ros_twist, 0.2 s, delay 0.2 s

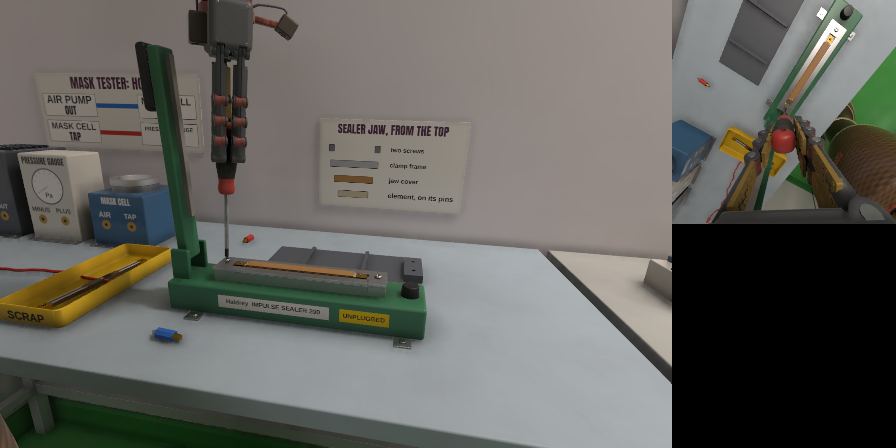R 502 -177 252, 2 7 -100, -93 -37 -5, 31. Base. Camera -34 -313 296, 96 -4 -29, -4 -100 3

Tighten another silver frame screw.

twist: {linear: {x: 0.002, y: -0.003, z: -0.003}, angular: {x: 0.05, y: 0.15, z: -2.10}}
gripper: {position: 0.000}
cmd_vel: {linear: {x: 0.000, y: 0.000}, angular: {z: 0.00}}
